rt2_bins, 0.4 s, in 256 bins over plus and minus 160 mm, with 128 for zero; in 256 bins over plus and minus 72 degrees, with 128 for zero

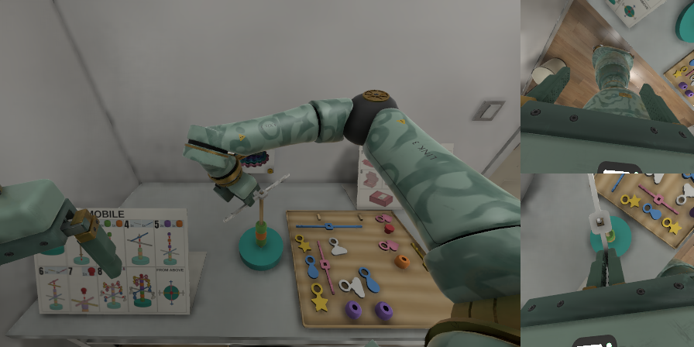R 471 -178 282, 15 -40 -90, -94 -34 0, 6. L 325 124 398, 0 0 -100, 0 -100 0, 110. Base. Head -27 34. Camera 136 -40 616, 73 -38 -57, -46 -89 0

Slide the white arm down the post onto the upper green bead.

0 129 129 78 128 128 128 254 128 128 128 128 128 128 0 128 128 128 128 128
